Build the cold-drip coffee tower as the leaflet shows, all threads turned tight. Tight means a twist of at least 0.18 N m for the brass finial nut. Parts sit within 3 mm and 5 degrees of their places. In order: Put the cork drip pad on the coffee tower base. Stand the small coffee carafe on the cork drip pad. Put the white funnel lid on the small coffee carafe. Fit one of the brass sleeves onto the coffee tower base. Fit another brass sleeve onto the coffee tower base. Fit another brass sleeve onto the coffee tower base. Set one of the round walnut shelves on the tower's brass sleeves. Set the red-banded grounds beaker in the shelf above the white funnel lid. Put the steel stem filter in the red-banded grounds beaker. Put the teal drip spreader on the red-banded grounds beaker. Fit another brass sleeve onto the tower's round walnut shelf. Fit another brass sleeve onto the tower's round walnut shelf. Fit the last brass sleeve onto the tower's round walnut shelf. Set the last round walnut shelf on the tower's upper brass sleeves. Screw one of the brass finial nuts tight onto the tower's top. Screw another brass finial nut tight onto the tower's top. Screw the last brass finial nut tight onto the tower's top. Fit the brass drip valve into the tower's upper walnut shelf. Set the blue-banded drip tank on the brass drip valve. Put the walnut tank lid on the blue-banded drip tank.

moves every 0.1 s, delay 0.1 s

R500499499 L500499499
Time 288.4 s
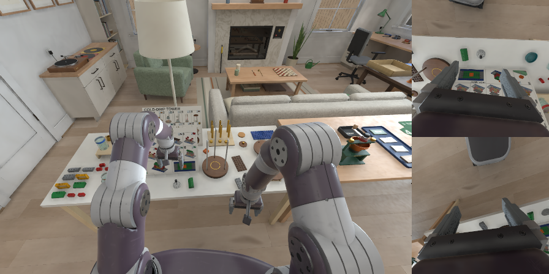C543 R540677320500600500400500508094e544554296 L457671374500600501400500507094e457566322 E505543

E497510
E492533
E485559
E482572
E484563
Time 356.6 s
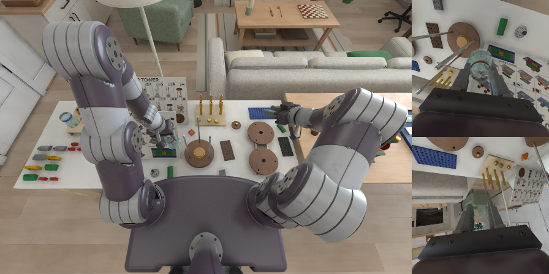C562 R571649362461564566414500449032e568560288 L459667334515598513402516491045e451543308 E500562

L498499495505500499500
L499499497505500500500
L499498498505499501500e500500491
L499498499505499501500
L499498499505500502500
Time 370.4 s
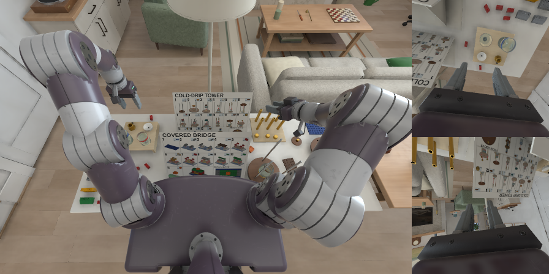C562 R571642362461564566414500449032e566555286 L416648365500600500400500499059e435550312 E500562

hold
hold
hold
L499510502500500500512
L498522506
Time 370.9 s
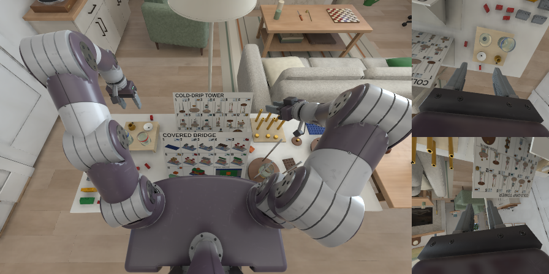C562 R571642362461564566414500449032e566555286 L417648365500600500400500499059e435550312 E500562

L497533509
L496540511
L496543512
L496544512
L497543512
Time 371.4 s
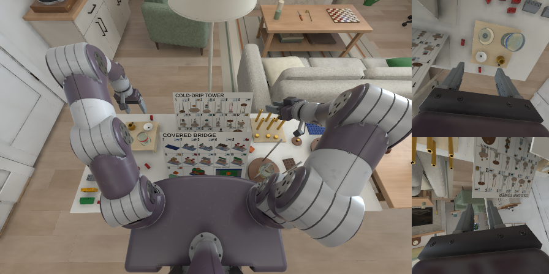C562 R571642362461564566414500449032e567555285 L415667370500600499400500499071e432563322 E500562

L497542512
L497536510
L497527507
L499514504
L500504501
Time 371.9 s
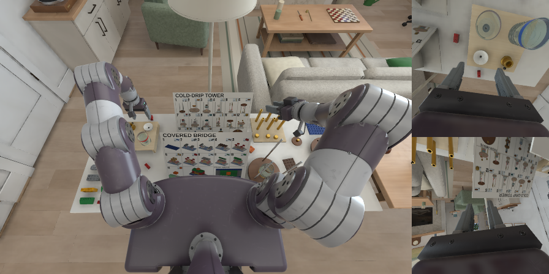C562 R571642362461564566414500449032e567555285 L413687376500600499400500499071e429580330 E500562

L500499499501500500500
hold
L500499499
hold
hold
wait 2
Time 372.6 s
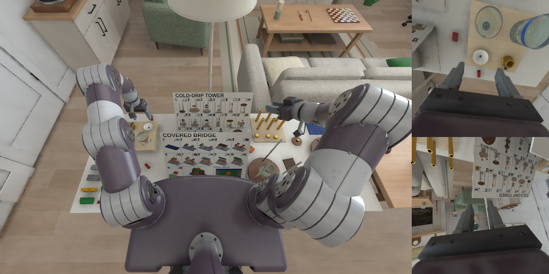C562 R571642362461564566414500449032e567555285 L413688376500600500400500499071e429581331 E500562

hold
L501498499
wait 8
L499510501
L498522502
L498529501
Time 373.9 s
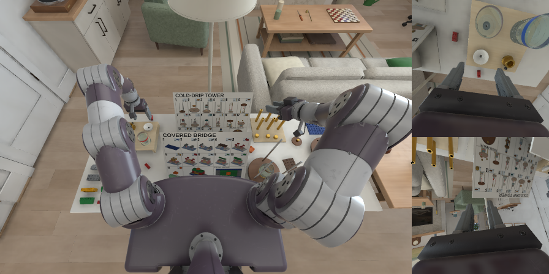C562 R571642362461564566414500449032e566555286 L413690377500600500400500499071e429583331 E500562

L499532500
L500534499
L500533499
L500530499
L500525499
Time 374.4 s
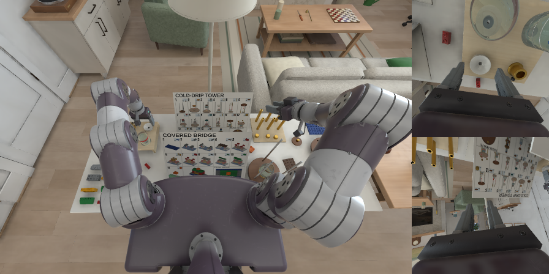C562 R571642362461564566414500449032e567555285 L412709377500600499400500499071e428601334 E500562

L500515499
hold
hold
hold
L500499499501500500476
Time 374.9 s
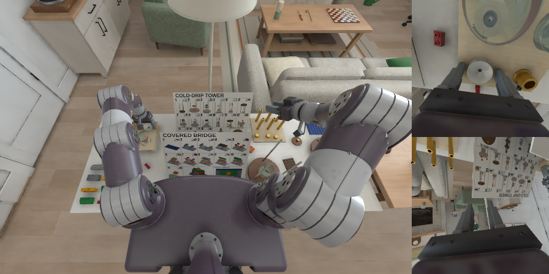C562 R571642362461564566414500449032e567555285 L412715377500600500400500499071e428604335 E500562

hold
hold
hold
L500499500500500500491
hold
L500497499
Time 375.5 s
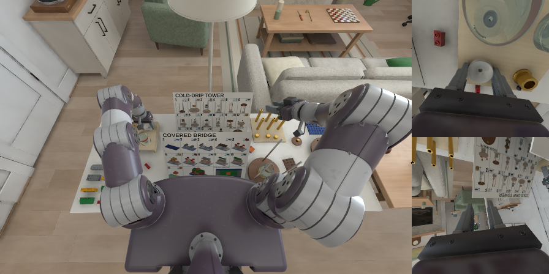C562 R571642362461564566414500449032e567555285 L412715377500600500400500499053e428604335 E500562

L500486499
L501474499
L506469498
L513469496
L524469493
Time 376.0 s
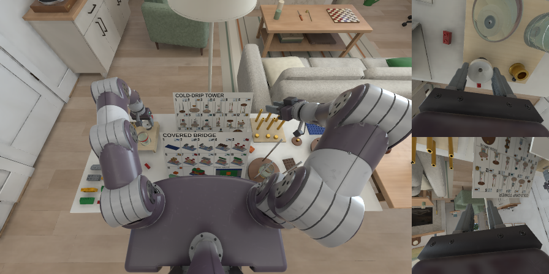C562 R571642362461564566414500449032e567555285 L414704377500600501400500499053e428596334 E500562

L534470490499499500500
L540470489
L542470489499499499500
L542469489499498499500
L541470489
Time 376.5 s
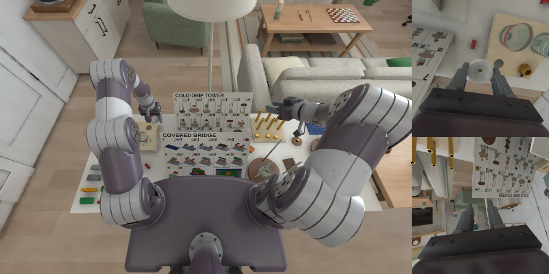C562 R571642362461564566414500449032e566555285 L433688372500600501400500497053e439577331 E500562

L541470489500499500500
L542470488500499500500
L542471486499499499500
L541472484499499499500
L541473481500498499500
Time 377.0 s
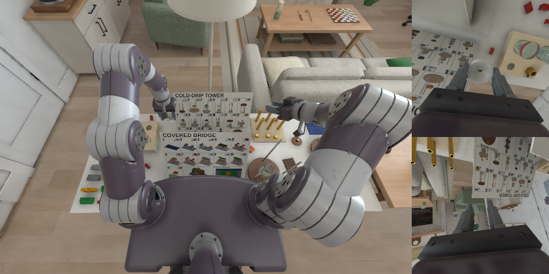C562 R571642362461564566414500449032e566555285 L457672366500600501400500495053e456560322 E500562

L541474478
L539476475499499500500
L539477473499499500500
L538480470499499499500
L537481468499499499500
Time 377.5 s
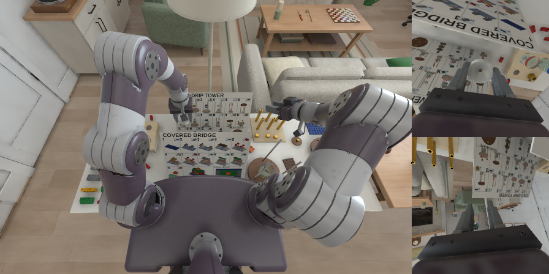C562 R571642362461564566414500449032e566555286 L476660355499600501400499492053e465550312 E500562

L537481468499498500500
L537481468
L536482467499499499500
L535482468500499499500
L530484472
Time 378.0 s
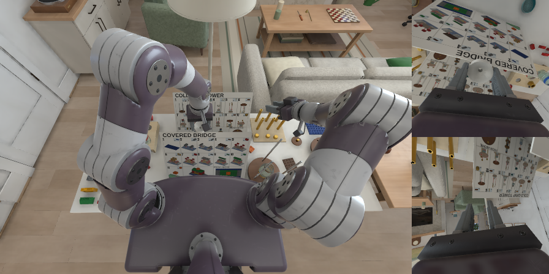C562 R571642362461564566414500449032e566555286 L496651338499600501401500490053e474542299 E500562

L524488478499499499500
L513493487
L504497495
hold
hold
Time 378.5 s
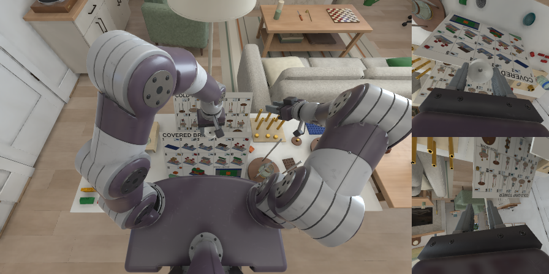C562 R571642362461564566414500449032e566555286 L505647331500600500401500488053e477539292 E500562

hold
hold
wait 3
B499497500
B497490500
B494479500
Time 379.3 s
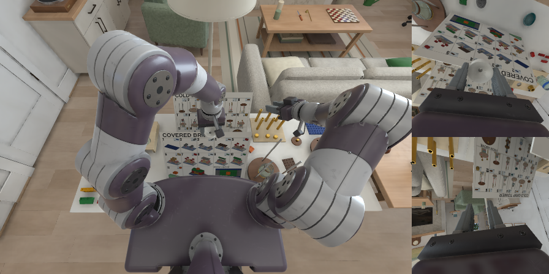C562 R572642362461564566414500449032e567555286 L505647331500600500401501488053e477539292 E500562

L502499498 B492468500
B489458500
B486449500
B484442500
B484439500
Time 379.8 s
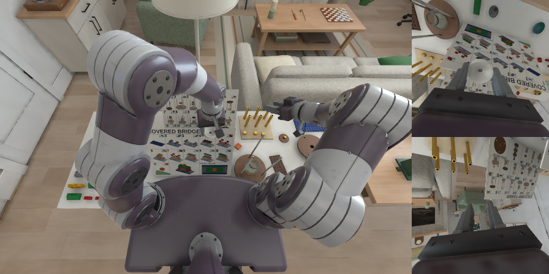C562 R572642362461564566414500449032e564555286 L505647331500600500401500489053e474539292 E500562

B483436500
B483436501
B483438501
B484442500
B486447500
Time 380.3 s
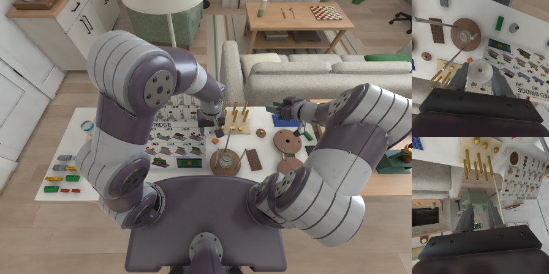C562 R571642362461564566414500449032e562555287 L505647331500600500401500488053e473539293 E500562

B488455500
B490464500
B494475500
B497486500
hold
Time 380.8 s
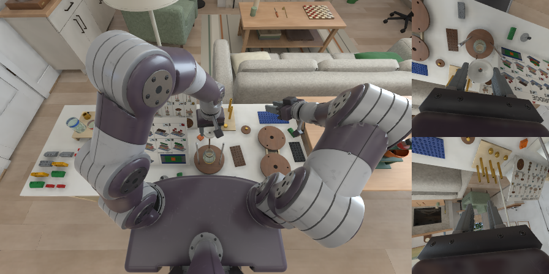C562 R570642363461564566414500449032e564555286 L504646331500600500401500488053e474539292 E500562

hold
hold
hold
hold
hold
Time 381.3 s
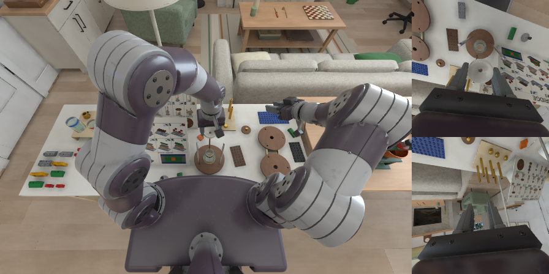C562 R571642362461564566414500449032e567555286 L505647331500600500401500488053e477539292 E500562

hold
hold
R493508506499497499500e505504511 L498512499
R488518513498493499500e509509524 L499527499
R484528521498490498500e509516533 L500540500
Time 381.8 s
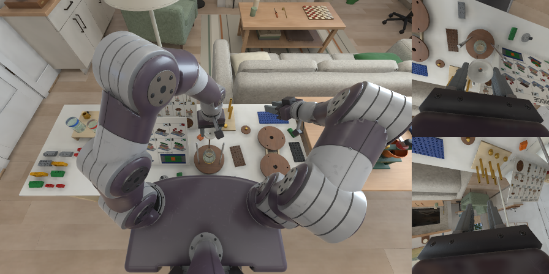C562 R569646366458565563416500445032e568557291 L505653331500600500401500488053e479542295 E500562

R481533525498489498500 L500545500
R479535526497488498500 L499542499
R478534526497488497500 L498533499
R478534525498488497500 L498518498
R479535525498489497500 L499505498500499500500
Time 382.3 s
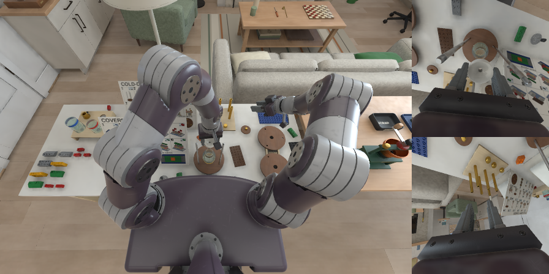C562 R559662378449570551429499430032e570567306 L505671331500600500401500488053e485551303 E500562

R480535526498490497500
R480535527498490496500 L499499499500500500500
R480535527499490496500 L499499499
R480534526499490497500
R483528522499492497500
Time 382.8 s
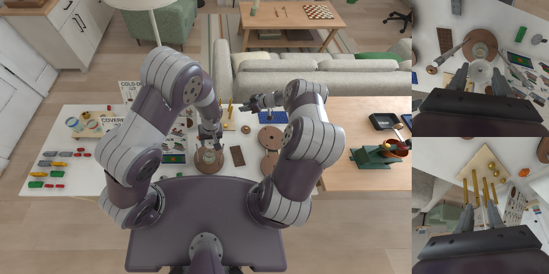C562 R549682392445575537444500417032e568587323 L505671331500600500401500488053e486552304 E500562

R487521516499494497500
R493511509
hold
R499499500501500500500
hold
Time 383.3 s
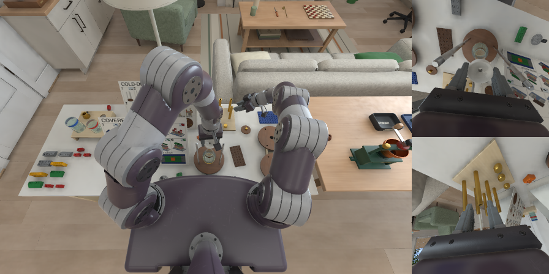C562 R545690398444577531451500413032e565599330 L505671330500600500401500488053e486552304 E500562

R499499499
hold
hold
hold
hold
hold
R499498499
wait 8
L499512500
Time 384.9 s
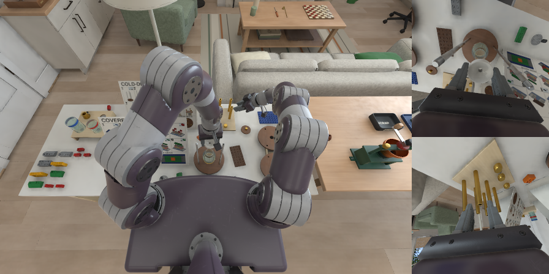C562 R544690398444577531451500413032e565599330 L505671330500600500401500488053e486552304 E500562

L499526500
R499499500 L499536500
L499540500
L499538499
L499532499
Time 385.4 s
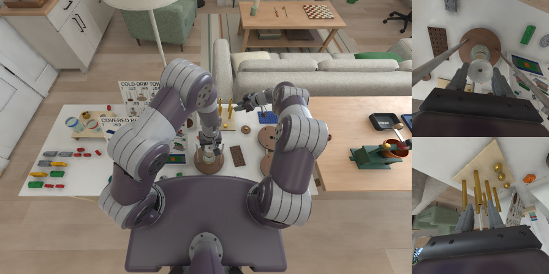C562 R544690398444577531451500413032e565599330 L505690331500600499401500488053e492566312 E500562

L499518498
hold
hold
hold
R499499499
hold
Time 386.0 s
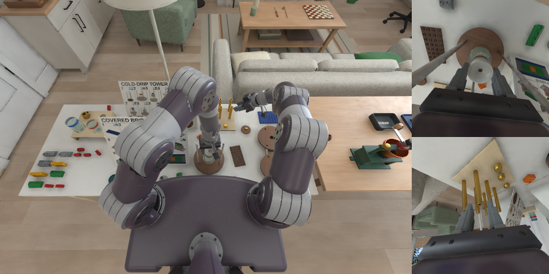C562 R544690398444577531451500413032e565599330 L505694331500600500401500488053e493570314 E500562

hold
L500503500
L500507500
L499507500
L499506499
L499507499
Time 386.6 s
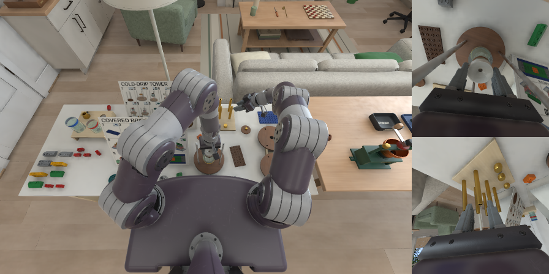C562 R544690398444577531451500413032e565599330 L505697331500600500401500488053e494572315 E500562

L499507499
L499504499
hold
hold
R495508503
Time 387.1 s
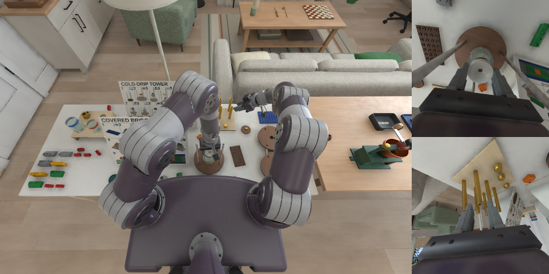C562 R544690398444577531451500413032e565599330 L505699331500600500401500488053e494575316 E500562

R491517507
R489524507
R489526506
R489526505
R490522504
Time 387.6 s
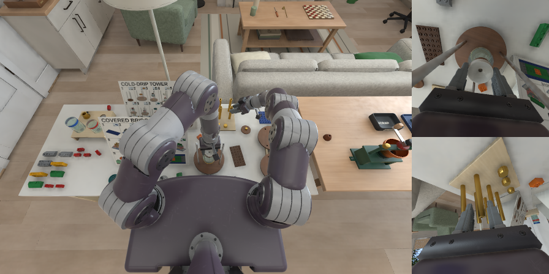C562 R540701402444577531451499413032e563609333 L505699331500600500401500488053e494575315 E500562

R493512502
R497503500
hold
hold
R499499499500500500477 L499501498500500500514
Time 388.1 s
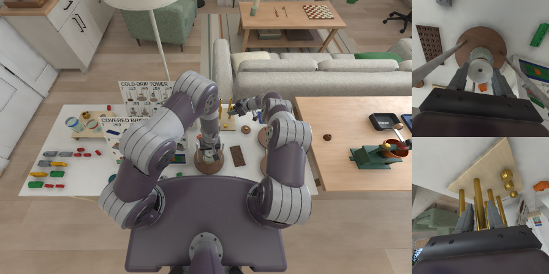C562 R538706403444577531451500413032e561616333 L505699331500600500401500488053e494575316 E500562

hold
hold
hold
L499497499
L499484499
R499497499 L499470499
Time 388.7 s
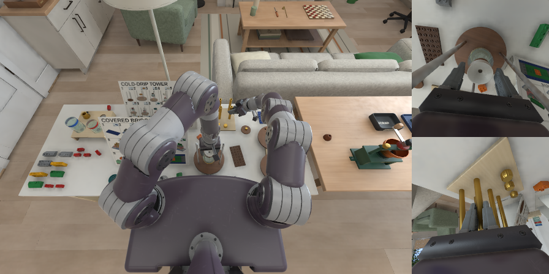C562 R538706403444577531451500413016e561616333 L505699331500600500401500488067e494575315 E500562

R499486499 L499458500
R499473499 L499453500
R496466493500499500500 L498453499
R491463486500498500500 L495456500500501501500
R486462478500497500500 L486467507502506501500
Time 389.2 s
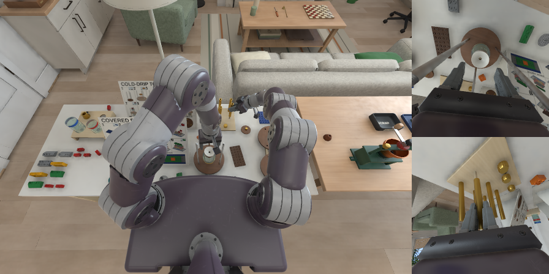C562 R537697402444577531451500413016e561607332 L505678331501600500401501488067e488557307 E500562

R482461472500496500500 L476478514503511500500
R480461469500495500500 L469483518505515500500
R479460469499494500500 L465484520506518500500
R479461468499494500500 L464484521506519500500
R479461468499494501500 L464485521507518499500
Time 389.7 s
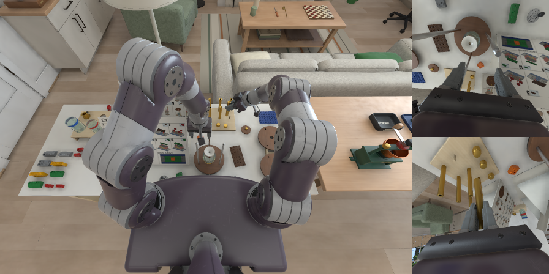C562 R529677388442577528457501410016e556583324 L493666338501600507400501509067e477548303 E500562

R479460468500494501500 L468486519510511498500
R480460468500493500500 L473488518513504497500
R480461467499493500500 L477489517516498497500
R480461468499493501500 L478489516518494497500
R480461468500493501500 L479489515518493496500
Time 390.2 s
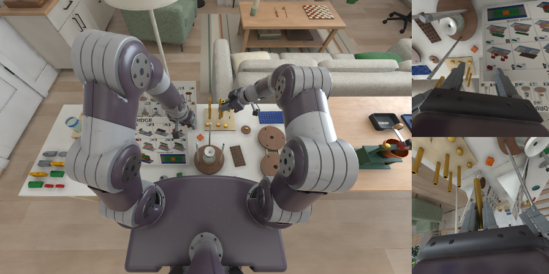C562 R518655370440577521468501405016e550560307 L476659350507595529403500524067e464542300 E500562

R480460468500492500500e492471472 L477489516518494496500
R480461468499491500500e493471474 L475488517518497497500e492499500
R481462469499491500500 L475487518518501497500
R483466472499492501500 L475487518518505496500
R485472476500493501500 L475486517517508496500
